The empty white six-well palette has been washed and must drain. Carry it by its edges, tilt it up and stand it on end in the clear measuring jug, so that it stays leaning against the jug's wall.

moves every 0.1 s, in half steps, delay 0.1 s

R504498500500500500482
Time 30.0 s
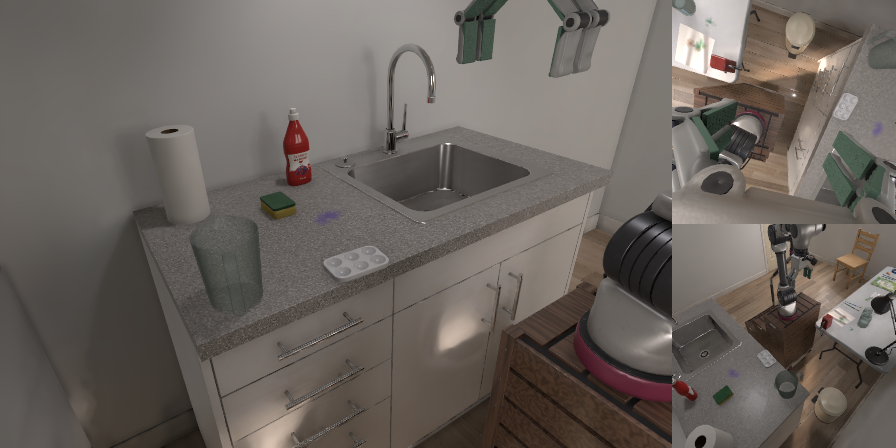C529 R553525378501600500446501584112

R495502508
R481510521
R466522534500502500500
R453532545502502498500
R444542554
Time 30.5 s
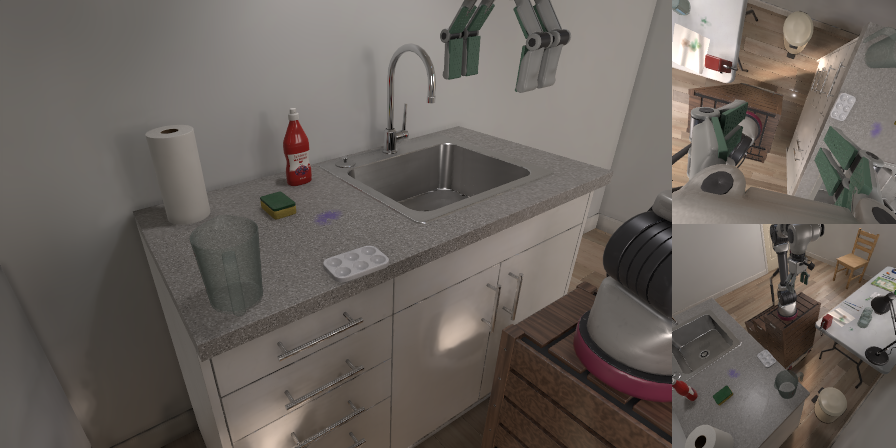C529 R547529383501600499447501585093

R438550558502502500500
R438554560504502500500
R438558560504502500500
R438560558502502500500
R440562556502502500500
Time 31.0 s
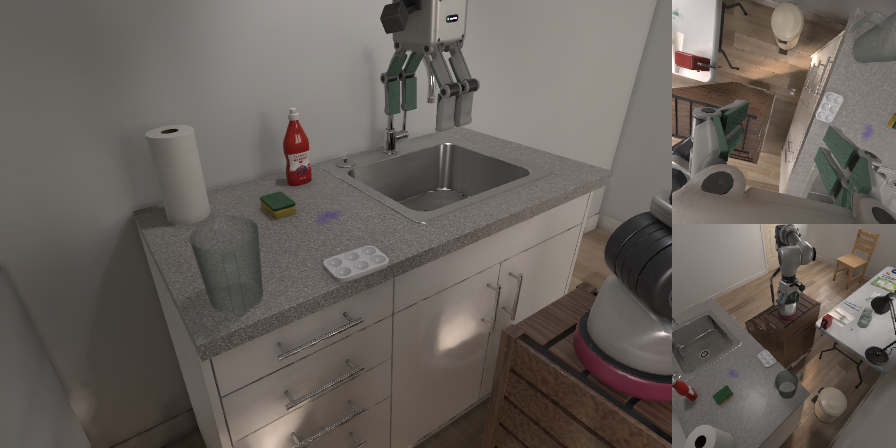C529 R530543398503600500448501585094

R442564554504502500500
R444568552504502500500
R444570552
R446572551502502500500
R449574549
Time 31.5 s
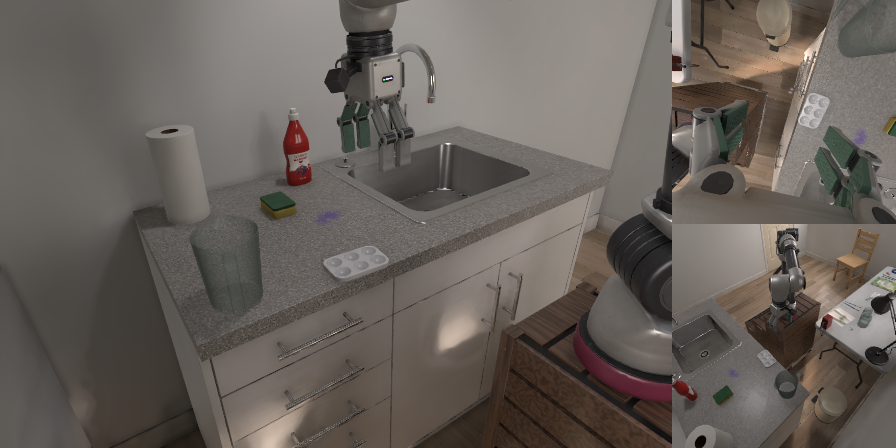C529 R514562413505600501450501586094

R451576545504502500500
R453578543
R455582541502502500500
R459586537502502500500
R462588533
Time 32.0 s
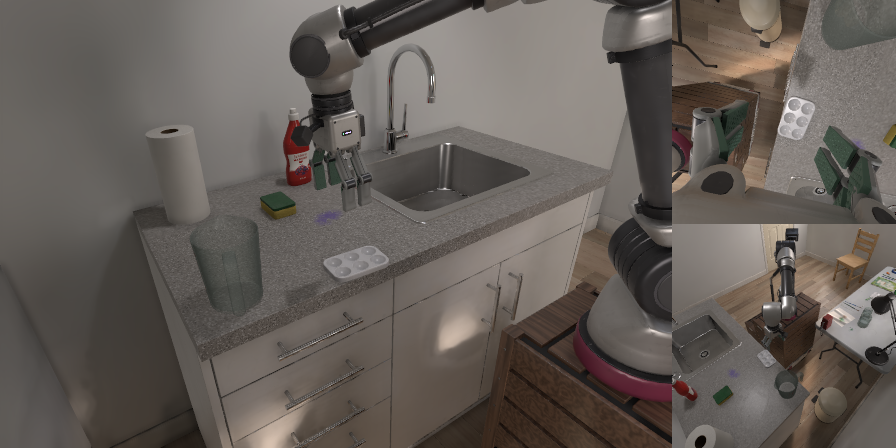C529 R500585424506600502452501587094

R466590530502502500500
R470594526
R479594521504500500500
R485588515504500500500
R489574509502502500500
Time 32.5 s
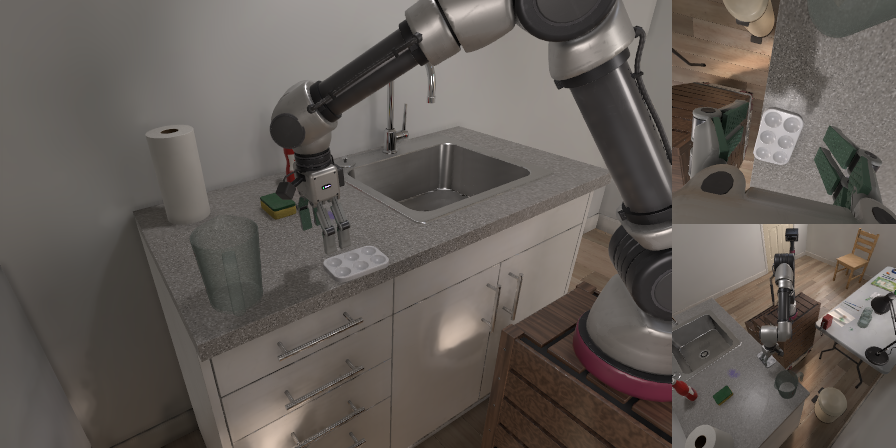C529 R491612432508600504453500588094

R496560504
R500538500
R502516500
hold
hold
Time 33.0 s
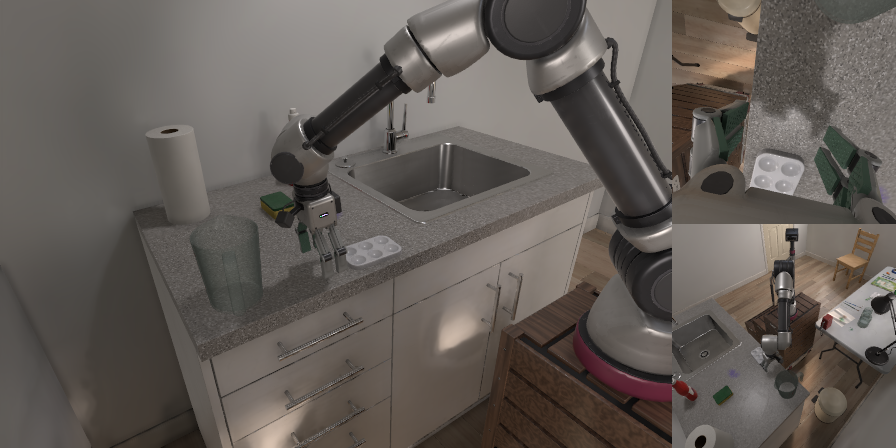C529 R490622433508600504453500588094

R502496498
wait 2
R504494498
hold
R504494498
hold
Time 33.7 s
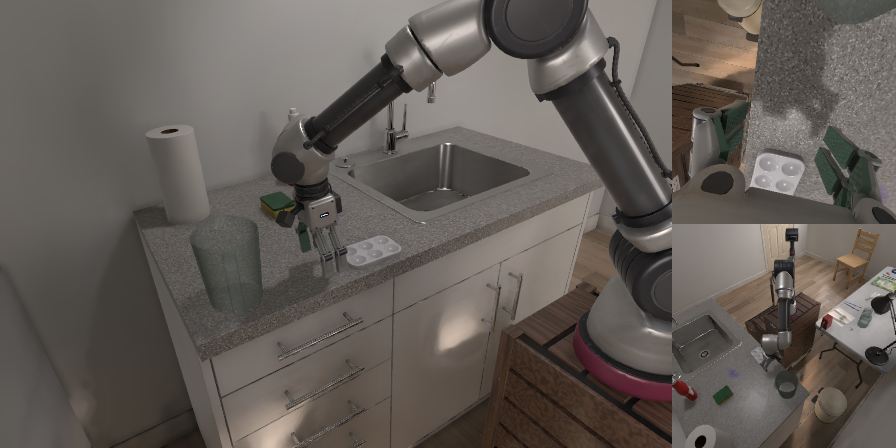C529 R491622433508600504453500588094

hold
R517496513500498500500
R532498530
R541506541500498500500
R541514541500496500500
R528524526
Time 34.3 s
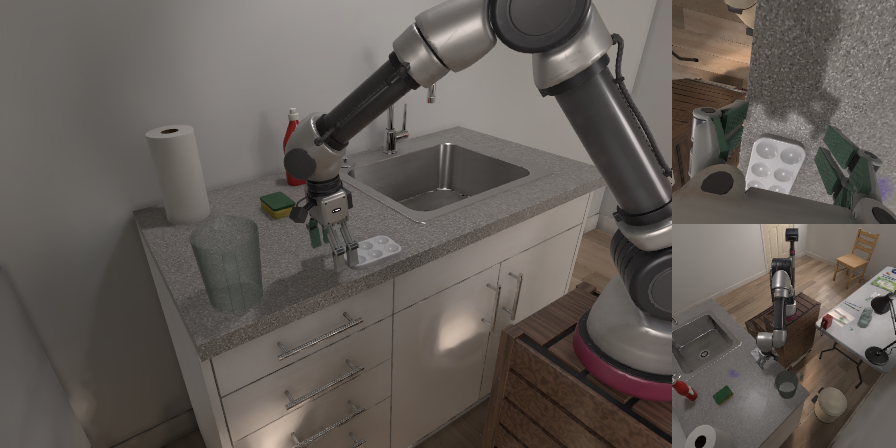C529 R497623439508600504452500588094

R511528509500498500481
R504522500
R504508500
hold
hold
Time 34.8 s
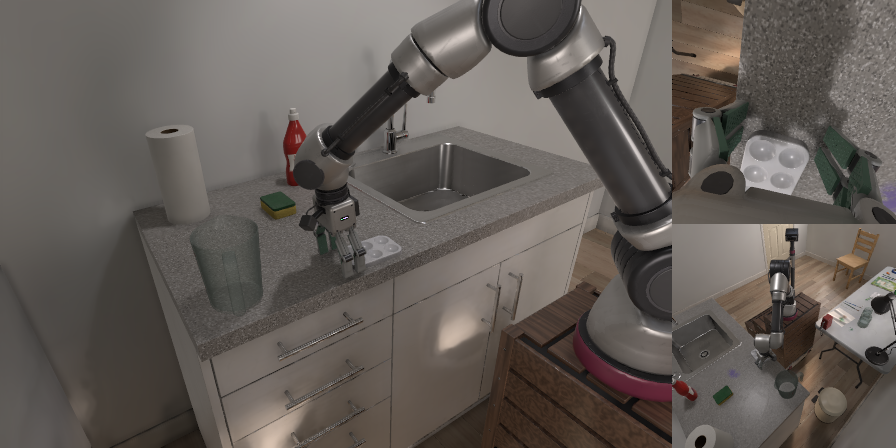C529 R499629442508600504451500587088

hold
hold
hold
R502498498500500500494
hold
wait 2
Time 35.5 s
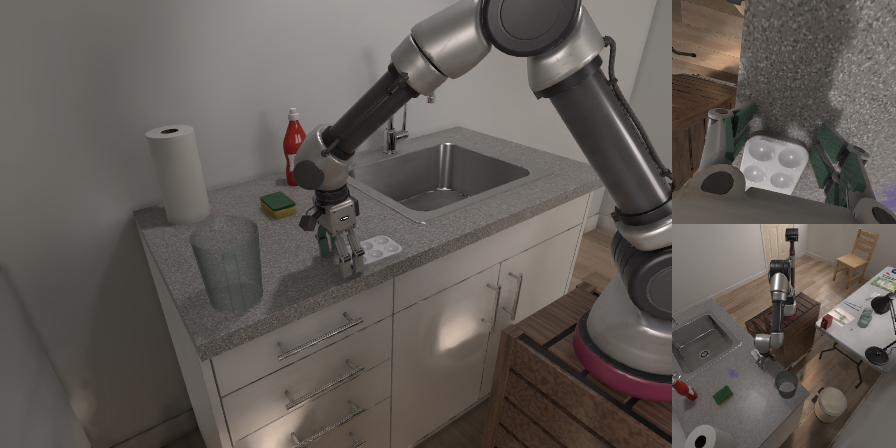C529 R499629442508600504451500587080

R502484500
R502470500500500502500
R500454498497502510500
R494442496493502518500
R490426493488504523500
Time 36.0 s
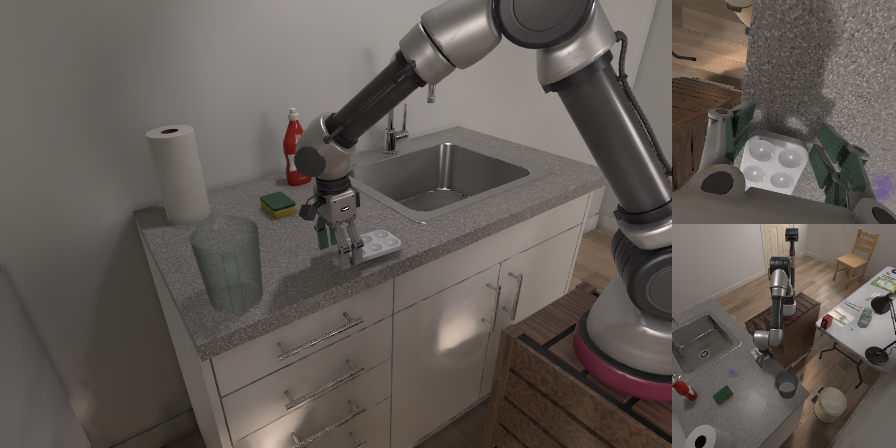C529 R499622441503600502451499587080

R485416491486504529500
R479410489486504531500
R475410486486504531500
R471410484486504533500
R467412484486502533500
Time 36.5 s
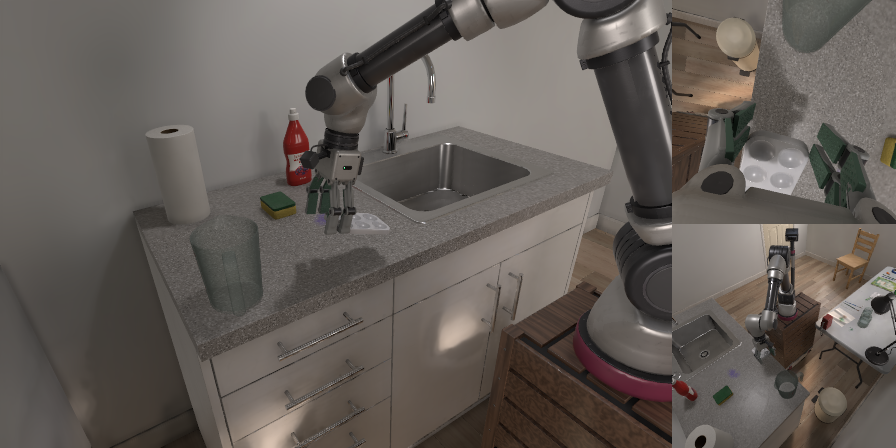C529 R491598438473596489455497589080

R463414481486502533500
R457416479486504533500
R455418477486504533500
R453420477486504533500
R450426475484502533500
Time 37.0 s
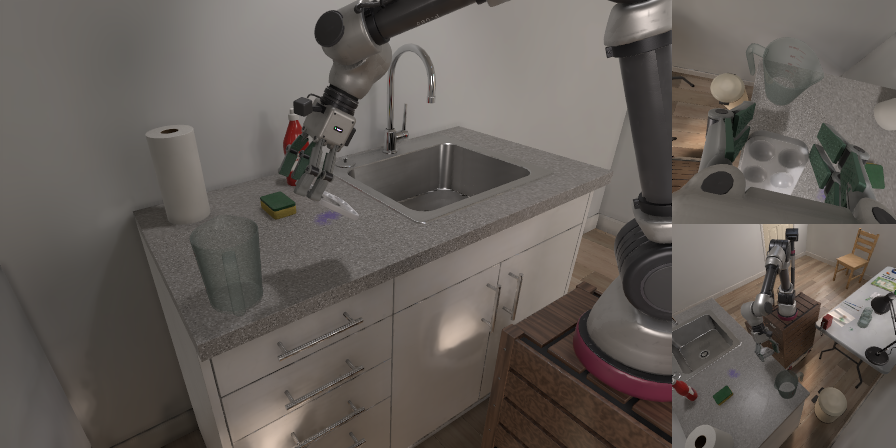C529 R481578433448583480459496591080

R448432472484502533500
R448436474486504533500
R446440472486504533500
R444448470486504533500
R444456470486504533500
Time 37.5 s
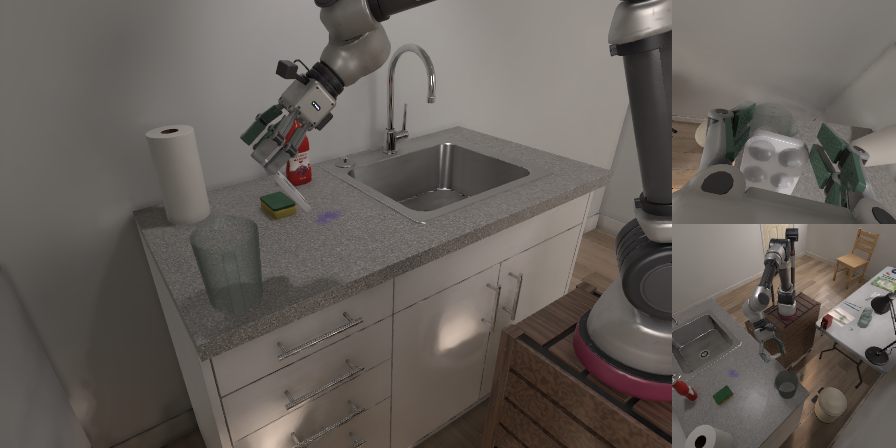C529 R466561425426561472463497593080

R444464472486504533500
R446472472486502533500
R452482475486502529500
R461488479488502525500
R471496484491500519500
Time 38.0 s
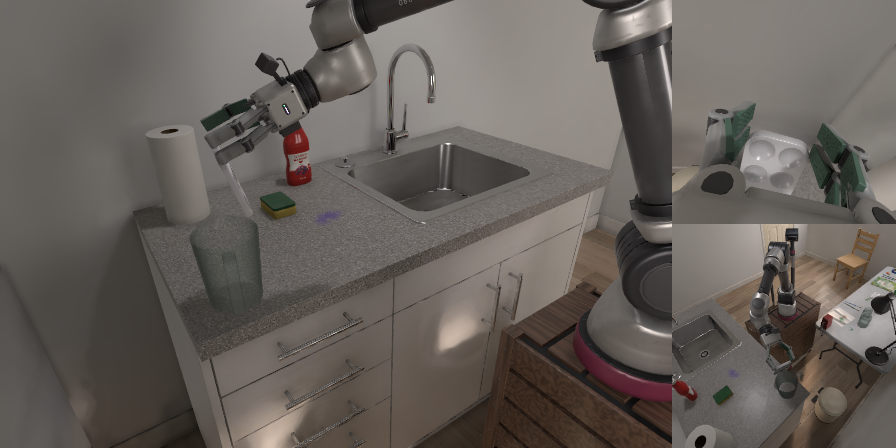C529 R451554418412535469467499594080

R481498487493500514500
R490500493
hold
hold
hold
R502518496
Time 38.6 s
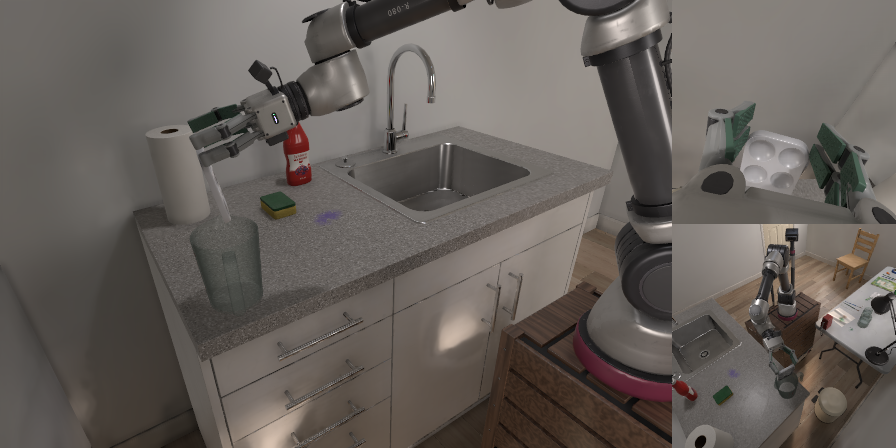C529 R447554416409526468467500594080

R502542496
R502564496500500502500
R502578496
R502586496
R502592496
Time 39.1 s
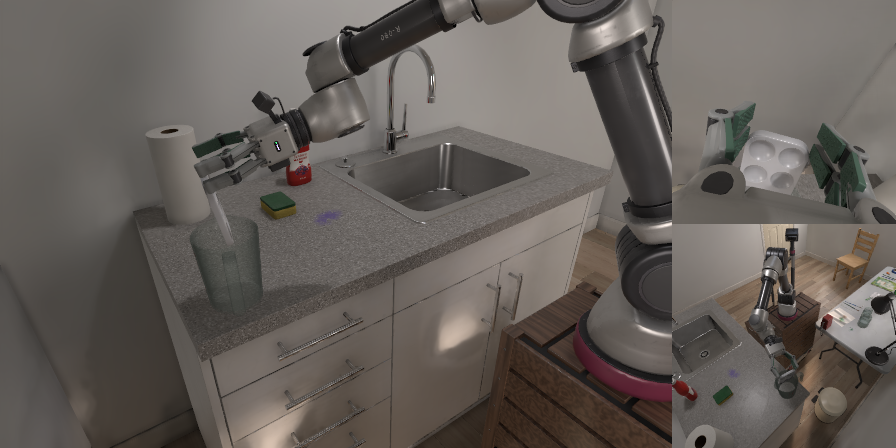C529 R446569415409525468467500594080

R502584498
R502570498
R504552498
R504538498500500500510
R504520500500500500504
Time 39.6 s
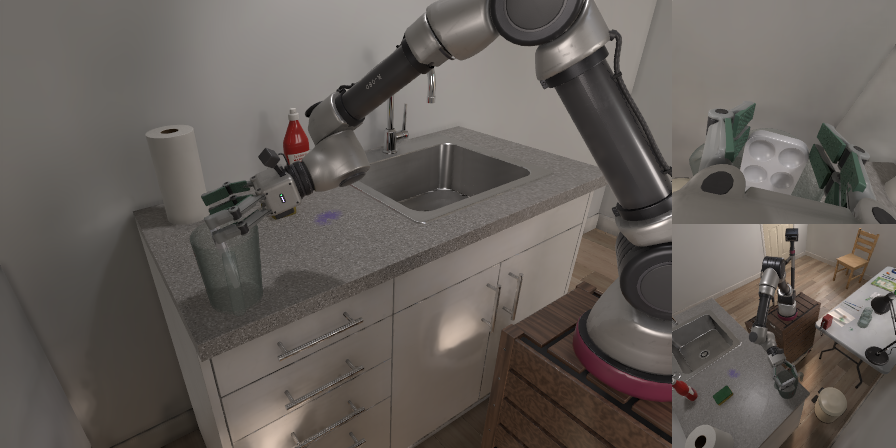C529 R446589415409525468467500594080

R504506500
R504500498
hold
hold
hold
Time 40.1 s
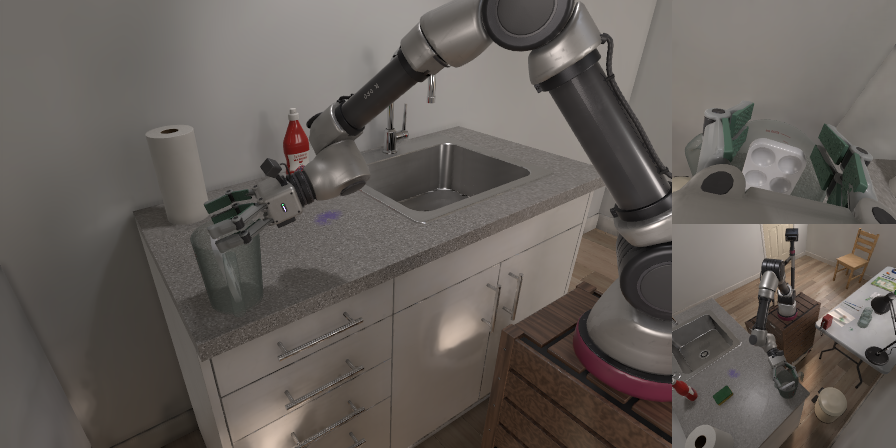C529 R446591415409525468467500594084

hold
hold
R504486500
R508472501500500500528
R516454503
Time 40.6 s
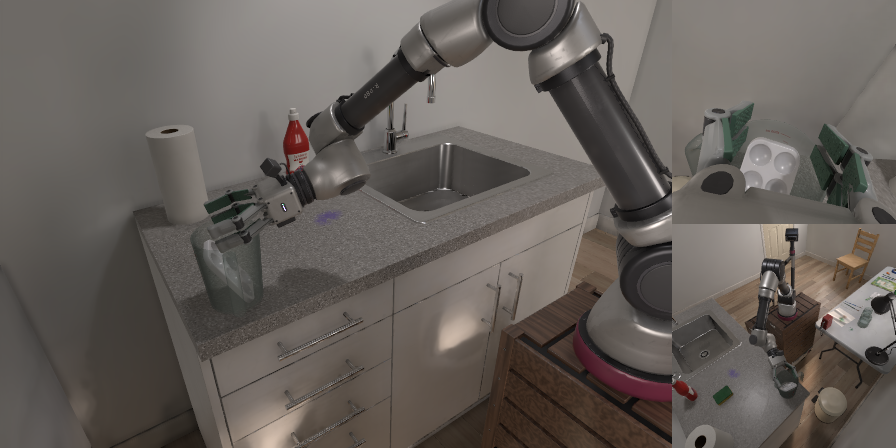C529 R446591415409525468467500594084

R526444508
R543438513
R561436518
R567444521
R561458520
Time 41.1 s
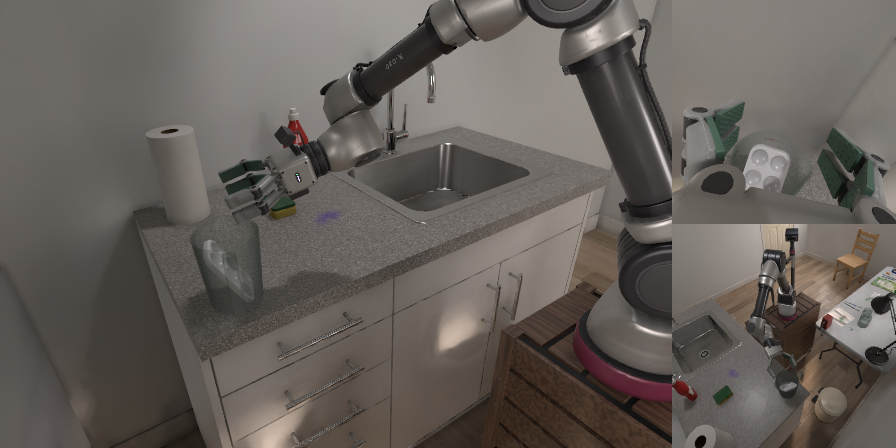C529 R457576418409525468467500594112

R549470515
R537480511
R522488503
hold
R504496500
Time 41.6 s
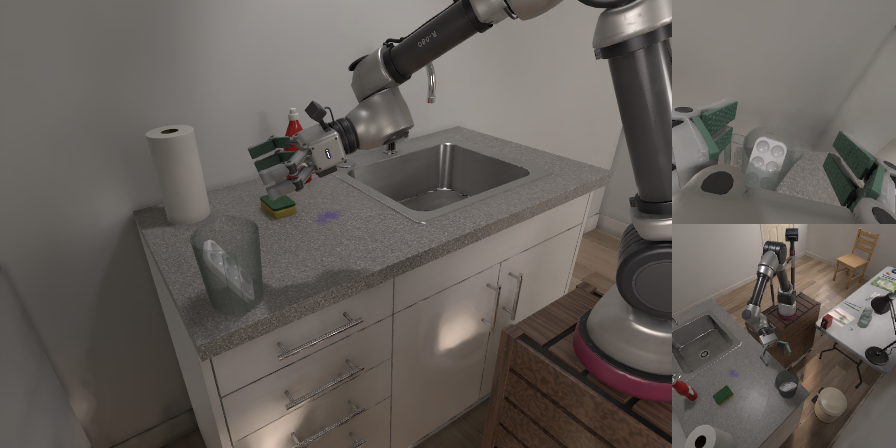C529 R466571422409525468467500594112

hold
hold
hold
hold
hold
